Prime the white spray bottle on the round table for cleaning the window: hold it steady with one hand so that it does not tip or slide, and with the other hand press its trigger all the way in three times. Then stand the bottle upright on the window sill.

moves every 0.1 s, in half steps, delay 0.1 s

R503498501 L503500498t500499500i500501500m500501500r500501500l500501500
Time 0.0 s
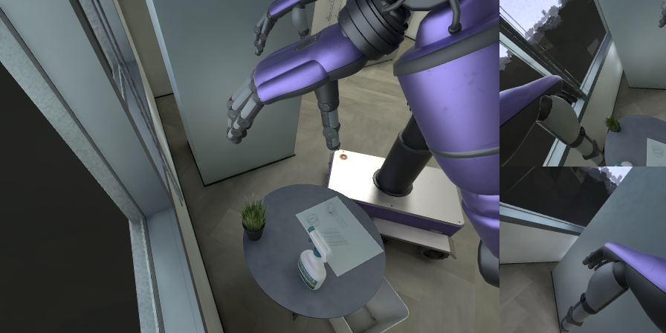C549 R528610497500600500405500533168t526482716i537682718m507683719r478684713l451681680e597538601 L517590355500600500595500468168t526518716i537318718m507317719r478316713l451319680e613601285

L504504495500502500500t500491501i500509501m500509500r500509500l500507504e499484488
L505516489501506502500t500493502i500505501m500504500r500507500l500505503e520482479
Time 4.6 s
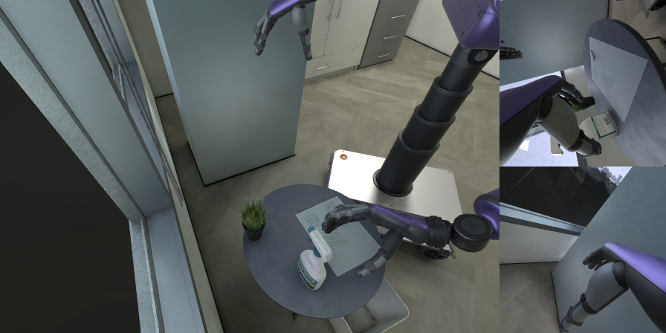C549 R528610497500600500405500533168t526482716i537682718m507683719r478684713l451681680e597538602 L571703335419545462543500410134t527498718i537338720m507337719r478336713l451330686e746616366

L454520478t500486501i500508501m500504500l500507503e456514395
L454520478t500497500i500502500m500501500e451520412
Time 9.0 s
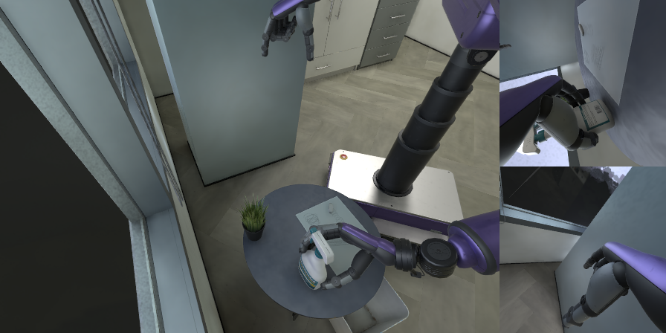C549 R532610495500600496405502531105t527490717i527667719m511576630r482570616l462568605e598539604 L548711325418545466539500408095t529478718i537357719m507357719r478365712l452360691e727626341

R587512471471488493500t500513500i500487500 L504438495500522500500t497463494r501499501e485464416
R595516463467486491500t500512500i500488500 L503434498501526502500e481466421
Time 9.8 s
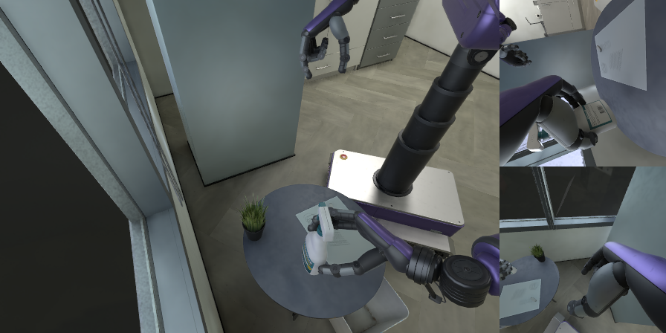C549 R566619471517586451403523508061t527520718i527637719m511576630r482570616l462568605e613566621 L549688330411546500500500400093t527477718i537358720m507356720r478366713l452360691e724617322

R523542405463492484500t500501500i500496500m500500499r500500499l501501499 L504460543501528502500
R510540400464492486500t500511499i501484498m500500495r500500496l501501497 L504458543501530502500
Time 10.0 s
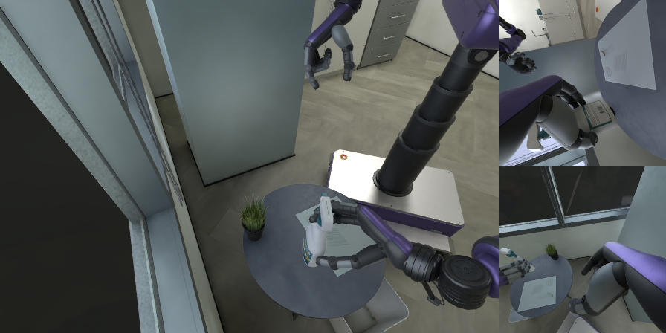C549 R570622461524577442405530500054t527526718i527636719m511576630r482570616l462568605e616575620 L549684335412546509490500401093t527477718i537358720m507356720r478365713l452360691e721616317

R495534398466492489500t499500500i500499500m501500500r501500500l501500500 L504458543501530502500r500503499
R483528398470492491500t500514499i500491499m500500498r500500498l500500498 L503458544501530502500e445506460
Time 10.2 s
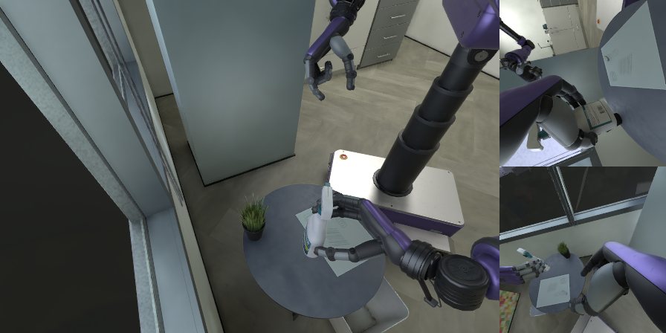C549 R571626449532568434407536492046t527529717i527627718m511576627r483571614l463569603e617584616 L550680341413546519479500402093t527477718i537358720m507356720r478364713l452360691e718614312

R471522399472494494500t500499500i499508501m500500503r500500502l500500502 L503460544501530502500e440522475
R461516398473494499500 L502458542501530502500m501515497r500499500e435516467
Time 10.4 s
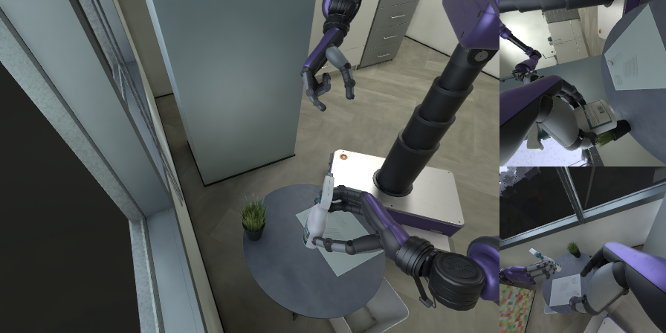C549 R569628437538559429409538483042t526534717i527627719m511576628r483570614l463568603e617590609 L551676346416546529468500405093t527477718i537358720m507356720r478366712l452360691e714613308

R452506400475492502500 L502458542501530502500e428502454
R446498401478490503500 L500458543501530502500e425496449
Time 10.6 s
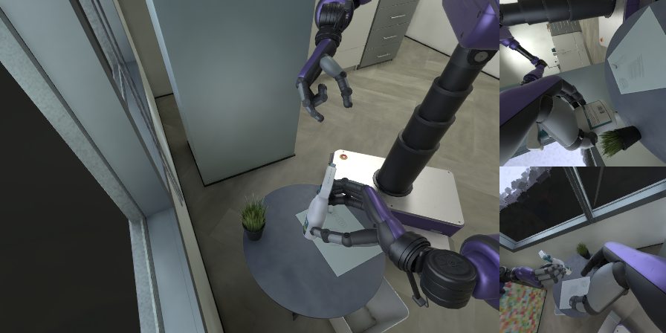C549 R565630426543552426411538475048t527530717i526633719m511576630r483570615l462568604e615595601 L551672351420546538457499410093t527477718i537358720m507356720r478366712l452360691e710615306

R442486406480486506500i500501500 L501458545503530501500r500501500e421496449
R440478410482484509500 L503458544503532501500e416494450
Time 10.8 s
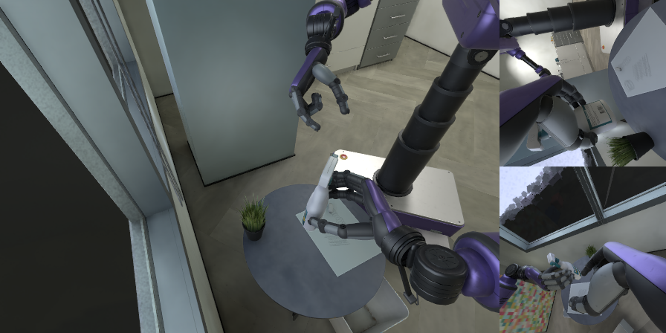C549 R559629415549546426413535464050t527530717i526634719m511576630r483570615l462568604e611597592 L551668357425546546447499415093t527477718i537358720m508356720r478366712l452360691e704613301

R437468417484484513500e467494397 L502458542501530502500e414494454
R441462422487482516500e458464401 L501460540501528502500e413496459
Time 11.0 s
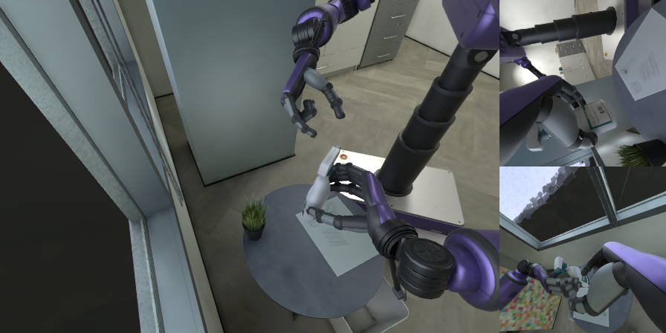C549 R553626405556542428417530453050t526529717i526635719m511576630r483570616l462568604e607597580 L552664362431546555438499422093t527477718i537358720m508356720r478366712l452360691e698612296

R446462433489484517500e456446409 L502466535503524501500t497466495r500499500e418498468
R452462443492488513500e465446418 L502472528503520501500e427500474
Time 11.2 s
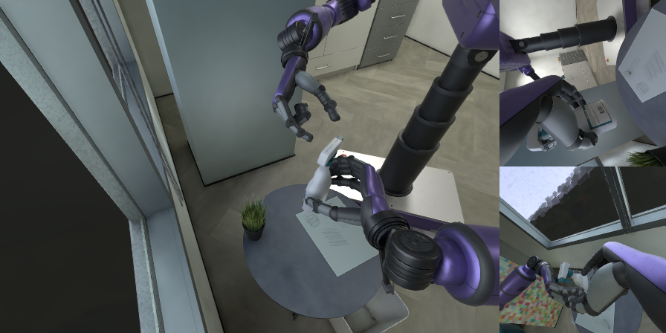C549 R547621397561540432421524443050t526529717i526635719m511576630r483570616l462568604e603593568 L552660367437547562430499429093t527477718i537358720m508356720r478366712l452360691e691611292

R468470459495494511500e475454440 L503478519504514502500e440502482
R481480474497498509500e483466463 L502484513504510502500r500501500
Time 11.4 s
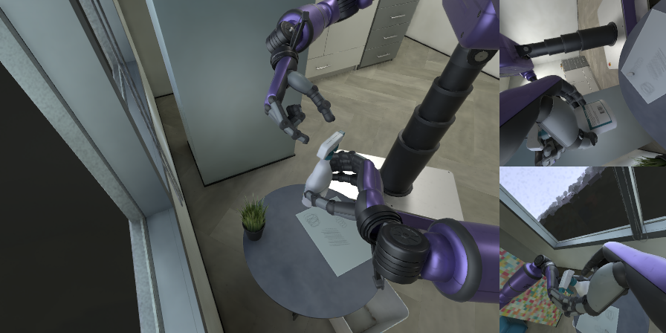C549 R542618392565540436425519437050t526529717i526635719m511576630r483571616l462568604e598587558 L553658370441547566425500434093t527477718i537358720m508356720r478365712l452360691e685610289

R491488489e493484486 L502488506
Re500498500
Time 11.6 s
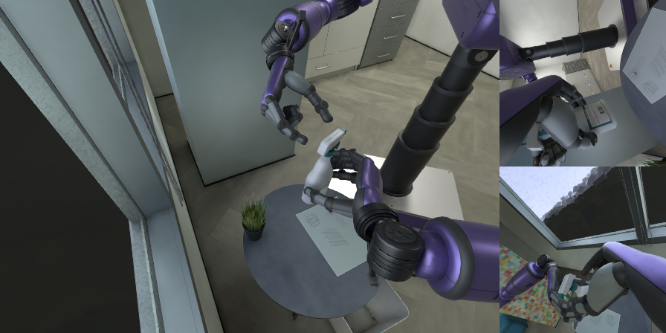C549 R540616390565541437426517435050t526529717i526635719m511576630r483571616l462568604e596583553 L553657371443546568423500436093t526477718i537358720m508356720r478366712l452360691e683609288

R504498499
hold
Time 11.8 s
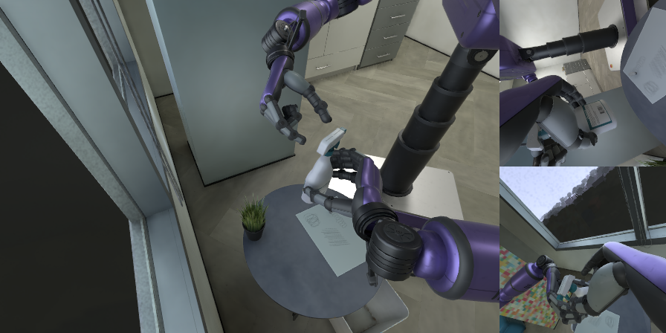C549 R540616390564542436425516436050t526529717i526635719m511576630r483570616l462568604e596582553 L552657371443546568423500436093t526477718i537358720m508356720r478366712l452360691e682609288

hold
hold
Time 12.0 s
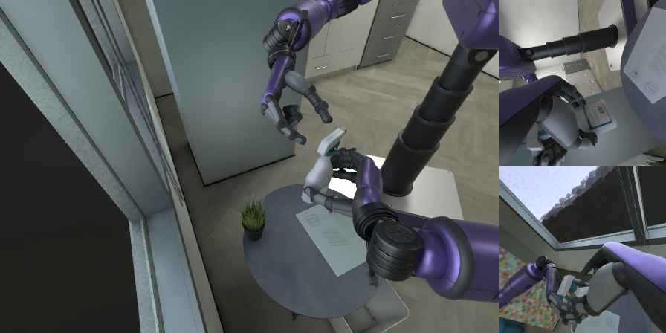C549 R540616390563542435424516437050t526529717i526635719m511576630r483570616l462568604e596582554 L553657371443546568423500436093t526477718i537358720m508356720r478366712l452360691e682609288

R503496501
L504494499
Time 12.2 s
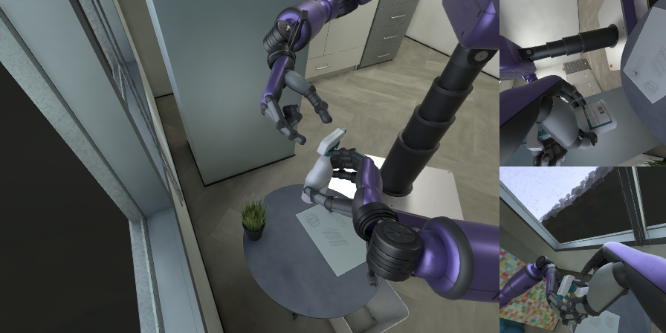C549 R540616390563542435424516437050t526529717i526635719m511576630r483570616l462568604e596582554 L552657371443546568423500436093t526477718i537358720m508356720r478366712l452360691e682609288

hold
L502494499
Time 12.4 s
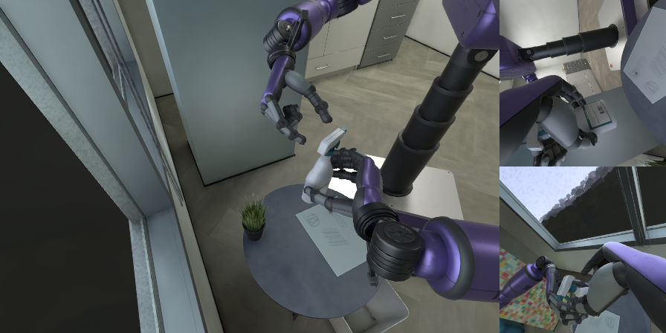C549 R540616390563542435424516437050t526529717i526635719m511576630r483570616l462568604e596582554 L553657371443546568423500436093t526477718i537358720m508356720r478366712l452360691e683609288

hold
hold
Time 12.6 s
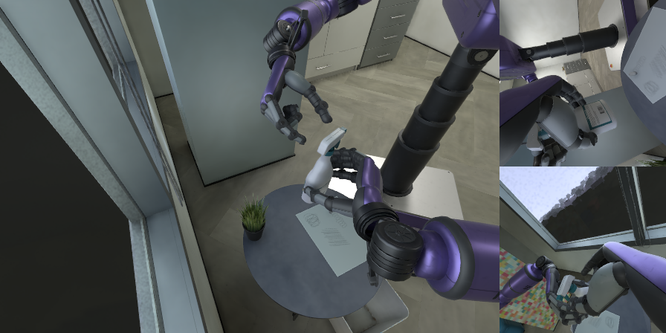C549 R540616390563542435424516437050t526529717i526635719m511576630r483570616l462568604e596582554 L552657371443546568423500436093t526477718i537358720m508356720r478366712l452360691e683609288

R512502492e498498489
R521510484e496492491
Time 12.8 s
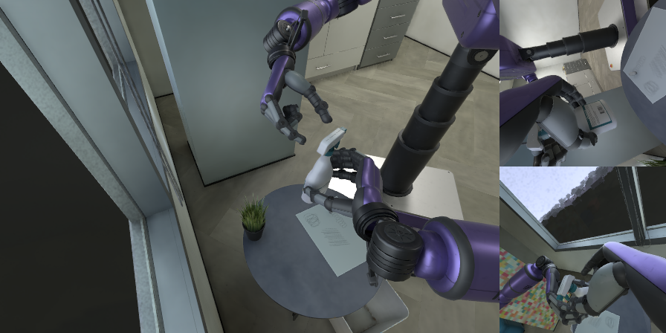C549 R540616390563542435424516437050t526529717i526635719m511576630r483570616l462568604e596582554 L552657371443546568423500436093t526477718i537358720m508356720r478366712l452360691e682609288

R528518477499500503500e501502487
R531522475
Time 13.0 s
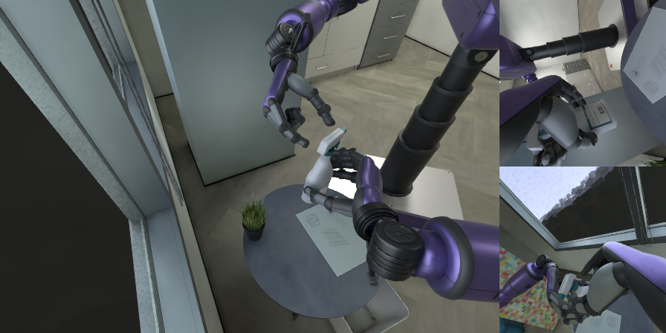C549 R543618387563542435424516436050t526529717i526635719m511576630r483570616l462568604e595580554 L552657371443546568423500436093t526477718i537358720m508356720r478366712l452360691e682610288

R537524473
R536522471499500503500
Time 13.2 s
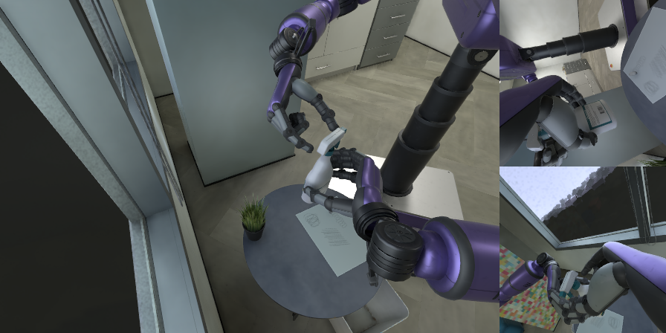C549 R546621385563542435424515436050t526529717i526635719m511576630r483570616l462568604e595581554 L552657371443546568423500436093t526477718i537358720m508356720r478366712l452360691e682609288

R529518476
R522514483
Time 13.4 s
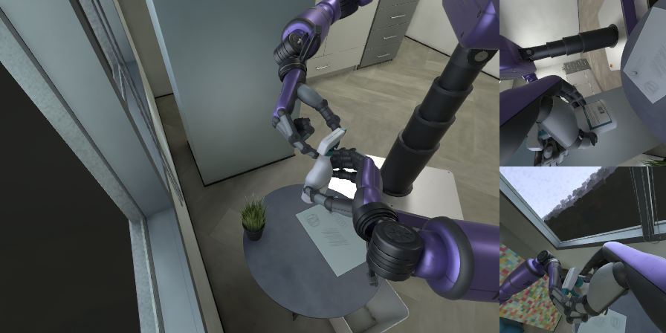C549 R549624381563542435425514436050t526529717i526635719m511576630r483571616l462568604e596583553 L552657371443546568423500436093t526477718i537358720m508356720r478366712l452360691e682610288

R512506492501502502500
R506500498
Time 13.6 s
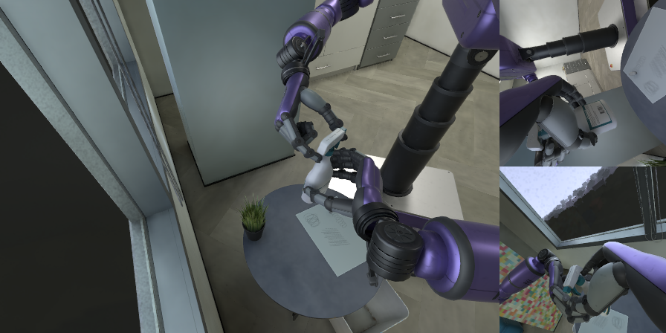C549 R551625380563542435424514436050t526529717i526635719m511576630r483571616l462568604e596584552 L552657371443546568423500436093t526477718i537358720m508356720r478366712l452360691e682610288

hold
hold
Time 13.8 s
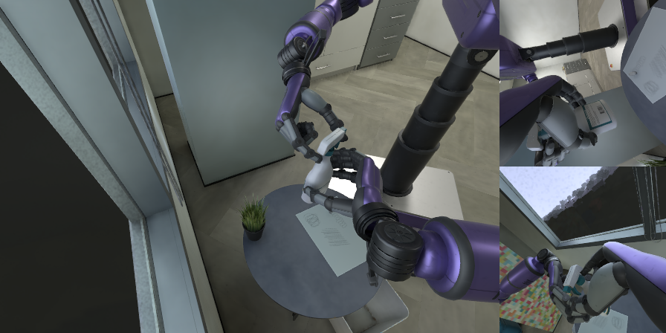C549 R551625380562543435424514437050t526529717i526635719m511576630r483570616l462568604e596583552 L552657371443546568423500436093t526477718i537358720m508356720r478366712l452360691e682610288

hold
hold
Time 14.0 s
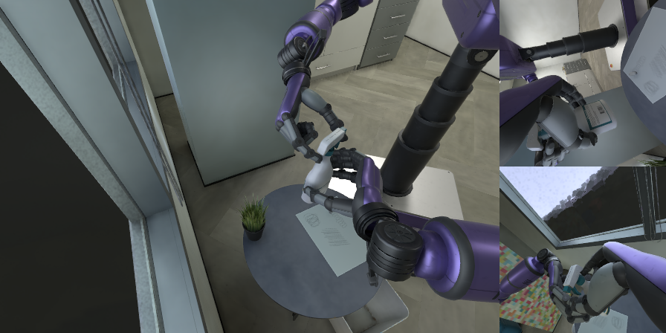C549 R551625380562543435424514437050t526529717i526635719m511576630r483570616l462568604e596583552 L552657371443546568423500436093t526477718i537358720m508356720r478366712l452360691e682610288

R504496499
hold
